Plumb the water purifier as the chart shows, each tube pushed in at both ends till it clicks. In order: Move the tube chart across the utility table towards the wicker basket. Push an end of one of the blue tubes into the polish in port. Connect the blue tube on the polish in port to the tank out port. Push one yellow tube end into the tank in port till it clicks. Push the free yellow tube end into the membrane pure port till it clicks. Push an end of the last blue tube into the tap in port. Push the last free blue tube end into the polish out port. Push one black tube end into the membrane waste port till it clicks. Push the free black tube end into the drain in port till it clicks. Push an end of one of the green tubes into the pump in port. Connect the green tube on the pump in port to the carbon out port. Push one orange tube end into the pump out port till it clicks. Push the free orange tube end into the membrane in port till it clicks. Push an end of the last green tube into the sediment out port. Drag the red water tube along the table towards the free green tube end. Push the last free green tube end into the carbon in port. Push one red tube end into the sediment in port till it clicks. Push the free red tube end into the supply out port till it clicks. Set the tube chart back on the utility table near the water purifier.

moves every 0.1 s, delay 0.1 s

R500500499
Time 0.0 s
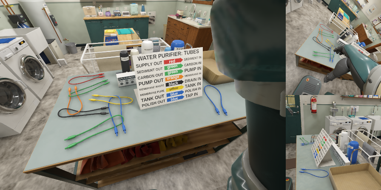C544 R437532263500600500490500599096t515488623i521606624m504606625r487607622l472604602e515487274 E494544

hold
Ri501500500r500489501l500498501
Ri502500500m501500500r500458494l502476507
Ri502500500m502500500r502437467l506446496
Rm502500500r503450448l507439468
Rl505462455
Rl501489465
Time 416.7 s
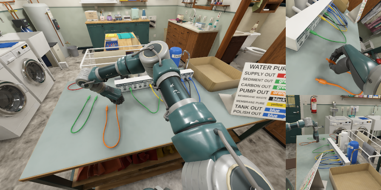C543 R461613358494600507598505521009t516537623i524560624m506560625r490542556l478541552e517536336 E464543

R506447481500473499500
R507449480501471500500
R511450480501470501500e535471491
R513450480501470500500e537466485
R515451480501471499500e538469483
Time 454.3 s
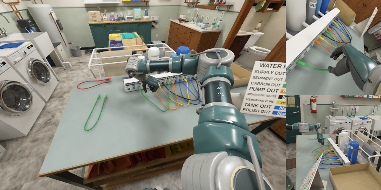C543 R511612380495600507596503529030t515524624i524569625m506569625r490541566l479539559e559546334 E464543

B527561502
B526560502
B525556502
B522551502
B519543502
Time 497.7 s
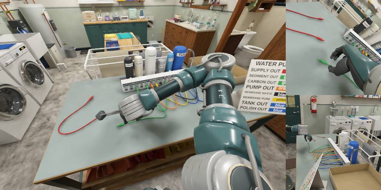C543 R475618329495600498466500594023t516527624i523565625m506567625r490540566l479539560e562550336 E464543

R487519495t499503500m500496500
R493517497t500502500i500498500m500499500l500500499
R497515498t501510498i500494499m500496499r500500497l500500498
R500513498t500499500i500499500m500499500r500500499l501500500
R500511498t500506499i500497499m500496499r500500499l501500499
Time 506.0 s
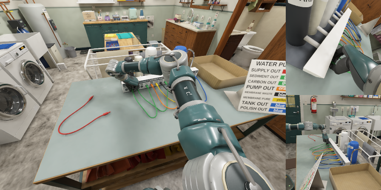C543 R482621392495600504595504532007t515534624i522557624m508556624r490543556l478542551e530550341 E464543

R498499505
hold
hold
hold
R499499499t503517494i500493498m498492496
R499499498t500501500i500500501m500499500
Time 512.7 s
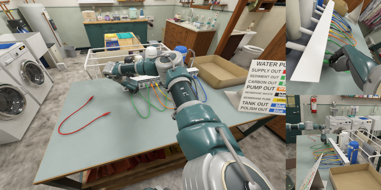C543 R483622387500599515600500504000t515537625i524552626m507553627r490543556l478542551e527551340 E464543

R499500499t503528487i497488494m498488492r500499502l500499501
R499500499500502500500t501505496i499504499m499504497r500498506l501498505
R499499498t500489499i500515500m500514498r500497507l501499506
R499499497t500486500i500517500m501515499r500499507l501498507
R499497496500499500500t500485500i500514499m501513500
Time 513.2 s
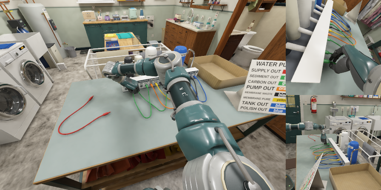C543 R482622387500599515600500501025t515527624i524567626m506568625r490540564l479539558e526551340 E464543

R501488493499495501500t500493500i499505499m500505500r500500502
R503478488498490501500t500499500r500500502l500500501
R508476477497486501500m500499500r500500501
R512481466496483501500
R513487464495484501500
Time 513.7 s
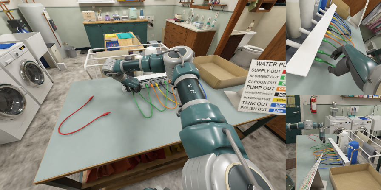C543 R486613377495599510597502523031t515524624i523569625m506570625r490540566l479539560e537545340 E464543

R511490468496487501500
R505494480497493500500
R501497492499497500500
hold
hold
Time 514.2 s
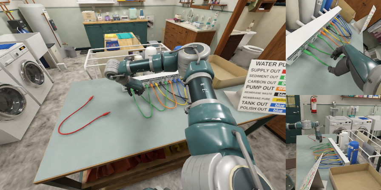C543 R488611370494600506595504532030t515524624i523569625m506570625r490540566l479539560e545543339 E464543

hold
hold
hold
R497501508501506499500
R493504519503512499500t501509498i500497499m500497499r500500499l500500499
R490505526504516499500t500502500i500499500m500499500r500501500l501500500
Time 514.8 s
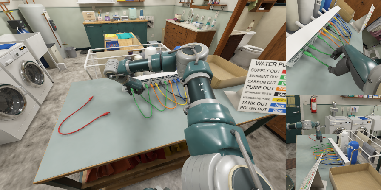C543 R487612374496600508597502524028t515526624i523569625m506569625r490540566l479539559e541544340 E464543

R490505527505517499500t500505499i500499500m500498500
R491506525505516499500t501515496i499493499m500493498r500500498l500500498
R492508522504514499500t500500501i500498501m500497501r500500501l499500500
R494512515503509499500t500502500i500499500m500498500r500500499l500500499
R497516509t501509498i500495499m500495499r500500498l500501499
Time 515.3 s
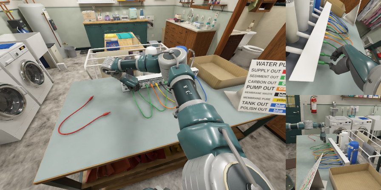C543 R483617387501599515600499498016t516534623i523565625m506564624r490540565l479539558e527549340 E464543

R499517503t500495501i501500500m500501500r500500501l501500501
R500515500t499492502m500502501
R500509498
hold
Rt500499500
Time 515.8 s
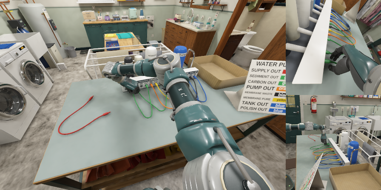C543 R482623388501599516600500499021t515529625i524565625m506565625r490540566l479539560e525553340 E464543

Rt500504500i500498500m500498500
R500499499t500506500i500496500m500496500
Rm500496500
Rt500505500i500496500m500496500
Rt500505500i500496500m500495500
Rt500505500i500496500
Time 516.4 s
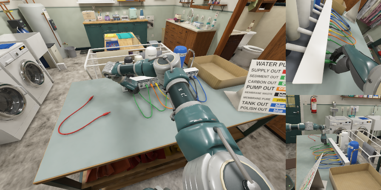C543 R482623388501599516600500499008t515536625i524559625m506559625r490540566l479539560e525552340 E464543

Rt500505500i500496500m500495500
Rt500506500i500496500m500495500
Rt500507499i500496500m500494499
Rt500503499m500493499
Rt500509497i499497499m499495498
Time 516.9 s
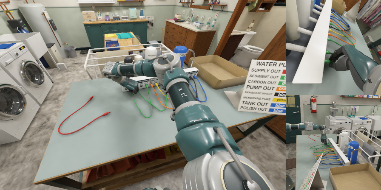C543 R482623388501599516600500499003t515538626i524555626m507557627r490540566l479539560e525553341 E464543

Rt501519493i498493497m499491495r500500497l500500498
Rt502529488i497489495m499487492
Rt503532485i497487494m499485491r500500497l501500497
Rt504535483i496485493m498483491r500500497l501500497
Rt504537481i496484493m497483491r500500497
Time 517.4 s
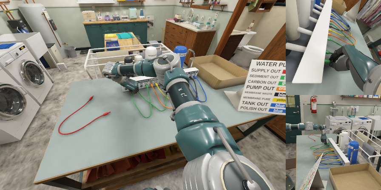C543 R482623388501599516600500499000t516541625i524554625m508555625r490540563l479539557e525553341 E464543

R500499500i496484493r500500497l500500498
Rm498483491r500500497l500500498
R501499500l500500498
Rr500501497l500501498
Rl500501498
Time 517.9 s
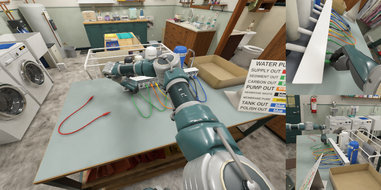C543 R483623389501599516600500499000t515543624i522554625m506555625r491540559l479539553e525553341 E464543

hold
Rr499501499l500501499
hold
Rr499501499l500501499
Rt505534482
R499500499t503524488i499490495m500489494r500500501l500500501
R498500499t501503497i501502499m500501498r500499504l501499503
R498499498t500488500i501510500m500509500r500499508l501498507
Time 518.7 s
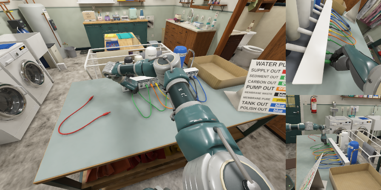C543 R482623389501599516600500499000t515542624i523555624m506556624r490541559l479541553e525553341 E464543

R498499498t500485501i501511501m500510501r500499505l500499504
R499500498t501486500i500509501m500509501
R499501497t500503500i500498500m500498500r500500503l500499503
Rt500507500i500495500m500495500l501499503
R500500498t500506500m500495500
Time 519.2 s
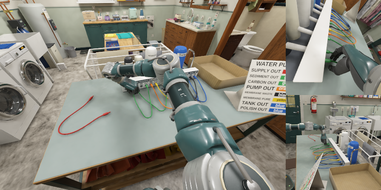C543 R482623388501599516600500499013t515533624i524561625m506562625r490540565l478539559e525553340 E464543

R500500499t500505500i500495500m500495500
Rt500504500i500495500m500495500
Rt500504500i500495500m500495500
Rt500504500i500495500m500495500
Rt500504500i500494500m500494500
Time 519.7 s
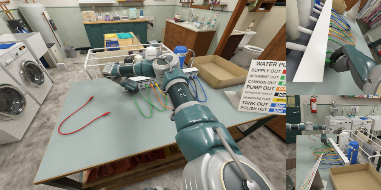C543 R482623388501599516600500499001t515539625i524555626m506555626r490540566l479539559e524553340 E464543

Rt500505500i500499500m500494500
Rt500507499m500493499
R500499499t501509497i498494498m499495497
R501499500t502522491i497486495m499489493r500500498l500501498
R502499500t504533483i495480492m498483489r500500497l501500497
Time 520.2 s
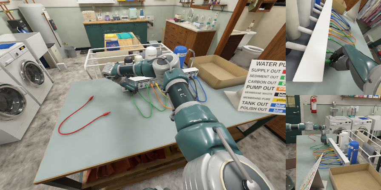C543 R482623388501599516600500499000t515541625i524553626m507553626r490540565l479539559e525553340 E464543

Rt503528487i495483493m498485492l501500497
R501499500t503529486m498486492r500500497l501500497
Rt503521491i499487495m498490495r500500497
Rl500500498
R500499499t503516494i502489496m500492496r500501497l500500498
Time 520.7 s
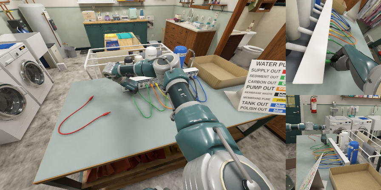C543 R483623389501599516600500499000t514543624i524552626m506552626r490540561l479539555e525553341 E464543

Rt503519492i497488495m500490495l500501498
Rt503521491i496487495m499489494l500500498
Rt502513495i498493497m499494496r500499501l500500501
R499499499t501498499i500504499m500505499r500500502l500500503
R498499498t500487500i501512500m501512499r500499506l500499503
Rt501485501i500513500m500512500l500500505
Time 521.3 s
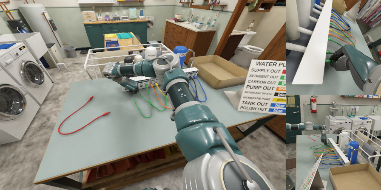C543 R482623389501599516600500499000t514541623i524555626m506555625r490541560l478540555e525553341 E464543

R499496497t500487501i500510500m500510501r500500504
R499495497t500503501i499494500m500498501r500500502
R499496498t500507500i499493499l501500501
Rt500508500i500492500m500494500r500500501
Rt500507499i500493499m500494499
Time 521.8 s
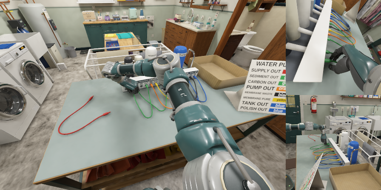C543 R482622388501599516600500499010t515535625i524559626m507561626r490540566l479539559e525552340 E464543

Rt500505500m500494500
Rt500504500i500498500m500494500
Rt500500499m500494500
Rt500500499i499499499m500492499
Rm500492498
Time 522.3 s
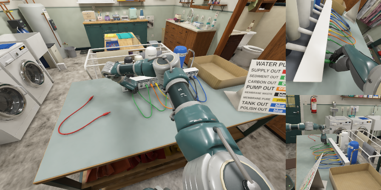C543 R482622388501599516600500499004t515536625i524555626m507554627r490540566l479539559e525552340 E464543

Rt500503499i500498499m499496498
Rt501515496i499493498m499493496r500500499l500500499
Rt503526490i498488496m498488493r500500497l500500497
Rt502522492i498490497m499489494
Rt503523491i497490496m499488493r500500497l501500497
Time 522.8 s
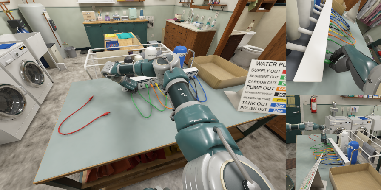C543 R482622388501599516600500499000t515537624i524552625m506553626r490540564l479539557e525552340 E464543

R500499499t503526489i497489495m499487492r500500497l501501498
R501499500t504529487i496487494m498485492r500500497l501501498
Rt504531485i496486493m498484491r500500497l500500498
R501499500t505533483i496484493m499483490r500500497l500500498
R501499500t505534483i498483492m500483490l500500498
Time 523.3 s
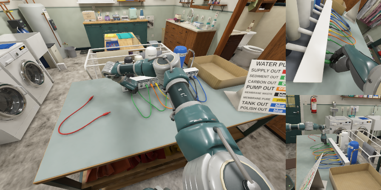C543 R482622388500599516600500499000t514539624i520552625m505552625r490540560l479540554e525552340 E464543

Rr500501498l500501498
hold
Rt505532483r499501499l500501499
Rr499501499l500501499
R500499500
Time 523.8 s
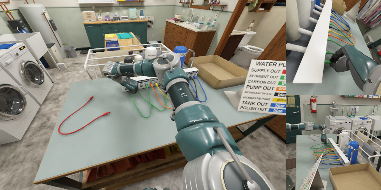C543 R482622389501599516600500499000t515540624i521552625m506552626r490541557l478542551e525552341 E464543

Rt503523489i500490495m500489493r500500501l500500501
R499499499t501504498i502503499m500503498r500499506l501497503
Rt500490500i502512500m500512499r500499505l501498507
R498499499t499487501i501512500m499512500
R499498497t501487501i501511500m499510500r500500502l500500504
R499497496t500494501i500504501m500504501r500500502
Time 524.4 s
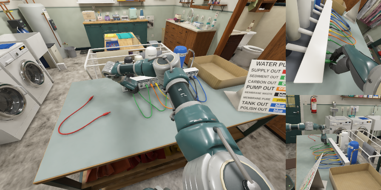C543 R482622388501599516600500499017t515531624i524563625m507564625r490540562l479539558e525552340 E464543

Rt500499500m500500501r500500502l500500502
Ri500498500r500500502
Rt500505500i500497500m500497500r500500502
R500499499t500505500i500495500m500494499
Ri500495500m500494499
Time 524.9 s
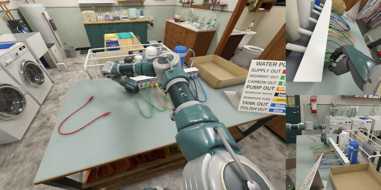C543 R482622388501599516600500499019t515530624i524564625m506564626r490540565l479539560e525552340 E464543

Rt500504500i500494500m500495500
Rt500504500i500495500m500495500
Ri500495500m500495500
Rt500504500i500494500m500494500
Rt500504500i500494500m500494500
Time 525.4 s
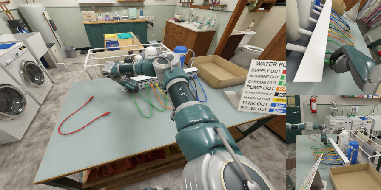C543 R482622388501599516600500499005t515535624i524555626m507556626r490540566l479539560e525552340 E464543

Rt500505500m500493499
Rt500502500i499499499m500492499
Rt500505499i499496499m499496498
Rt501518494i498489497m498490495r500500499l500500498
Rt503531487i496483494m498485491r500500497
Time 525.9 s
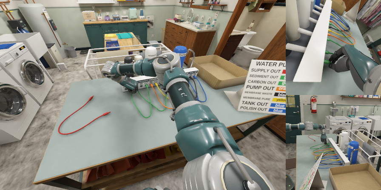C543 R482622388501599516600500499003t515535626i524553626m507554627r490540566l479539560e525552341 E464543

Rt505539481i494480491m498480488l501500497
Rr500500497
Rr500500497l501501497
Rt505538481
R500500500i493480491m498480488r500500497l500500498
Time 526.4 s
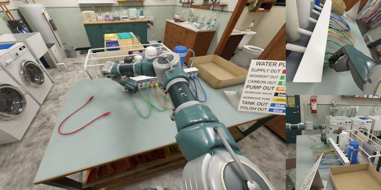C543 R482622388501599516600500499001t515537625i525552626m506553627r490540561l479540555e525552341 E464543

R501500500r500501497l500500498
R501500501l500500498
R501499501r500501498l500501498
Rr500501498l500501498
hold
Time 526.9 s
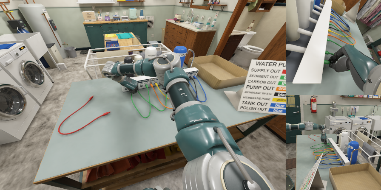C543 R482622389501599516600500499001t515536625i525551626m506553627r490541558l478541553e525552341 E464543

Rr500501499l500501499
Rr499501499
R499500501
R497501503501504501500r500501499
R496502507501508501500
R495501510502510501500
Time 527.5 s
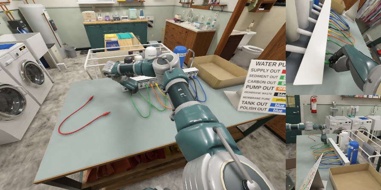C543 R482622390501599515600500492000t515536625i525551626m506553627r490543556l478542551e523553341 E464543

R494500511502509501500
R495499511502506501500
R495499511
R496499509
R497498508
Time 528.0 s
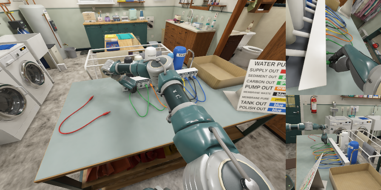C543 R481622391502599516599500485000t515537625i525551626m506553627r490543556l478542551e519555341 E464543

hold
R498497506
R499496506
R499496505
R499497503
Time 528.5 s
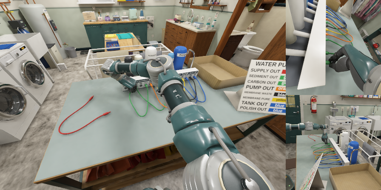C543 R481621392502599516599501485000t515536625i525551626m506553627r490543556l478542551e519554341 E464543

R498498502
R497498502
R498499502501499500500
R501501500501494500500
R504503497500489500500
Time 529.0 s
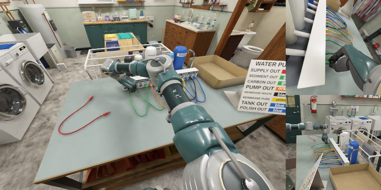C543 R481622391501599517600501490000t515536625i525551626m506553627r490543556l478542551e520554340 E464543

R506503495499488499500
R505501494499491499500
R503500494
hold
Rt505539480
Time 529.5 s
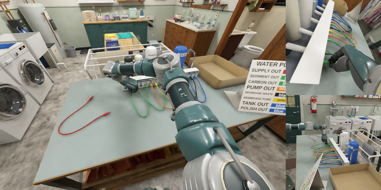C543 R482622390500599516600500501000t515536625i525550626m506553627r490543556l478542551e525552340 E464543

hold
Rt505538481
R500500496499501500500t503527487i496491496m499488492r500499502l501499501
R499500497499502500500t501506496i499505499m500504497r500498506l501499503
Rt500490499i499517500m500515499r500498509l501498507
R499500496t500487500i500515499m500516499
Rt499485501i499515500m500513500l500499504
